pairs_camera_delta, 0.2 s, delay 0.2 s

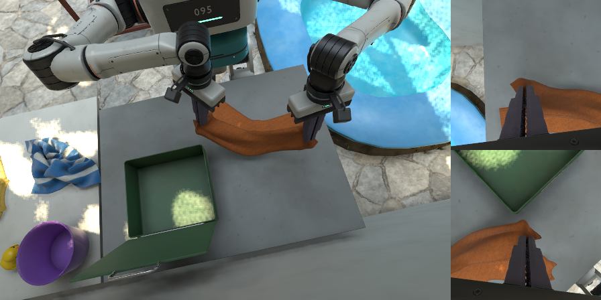R -68 -89 668, -3 43 90, -76 -60 26, 3. L 227 -39 626, 15 48 86, -94 33 -2, 4. Base. Camera 748, -8 -31 -95

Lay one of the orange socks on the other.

R: position x=+11 y=-22 z=+61 rotation rx=+0.0 ry=-0.1 rz=-0.5 grip=+3 | L: position x=+12 y=-23 z=+61 rotation rx=-0.2 ry=-0.4 rz=+0.1 grip=+1
